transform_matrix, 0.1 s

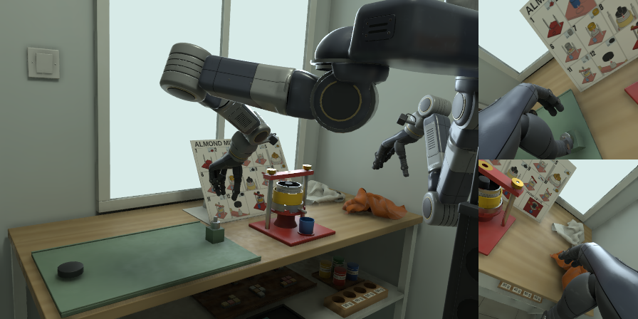R 415 -347 222, 0 0 -100, 100 1 0, 96, tips 15 -12 123, 21 106 124, 4 106 125, -13 107 122, -28 104 102. L 557 171 148, 0 -1 -100, -98 -20 0, 44, tips 15 -17 124, 24 -76 125, 6 -77 125, -10 -40 66, -21 -39 60. Base. Camera -409 696 452, 85 -49 -18, -49 -87 6
right matrix: -0.009 1.000 -0.003 0.415 1.000 0.009 0.002 -0.347 0.002 -0.003 -1.000 0.222; gripper: 0.096; thumb: 0.015 -0.012 0.123; index: 0.021 0.106 0.124; middle: 0.004 0.106 0.125; ring: -0.013 0.107 0.122; little: -0.028 0.104 0.102
left matrix: 0.196 -0.981 0.003 0.557 -0.981 -0.196 -0.010 0.171 0.010 -0.001 -1.000 0.148; gripper: 0.044; thumb: 0.015 -0.017 0.124; index: 0.024 -0.076 0.125; middle: 0.006 -0.077 0.125; ring: -0.010 -0.040 0.066; little: -0.021 -0.039 0.060
base: 0.000 0.000 0.000

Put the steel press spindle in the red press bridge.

right matrix: -0.008 1.000 -0.002 0.415 1.000 0.008 0.002 -0.347 0.002 -0.002 -1.000 0.222
left matrix: 0.303 -0.953 0.001 0.553 -0.953 -0.303 -0.001 0.200 0.001 0.000 -1.000 0.123; ring: -0.010 -0.040 0.065; little: -0.021 -0.039 0.059
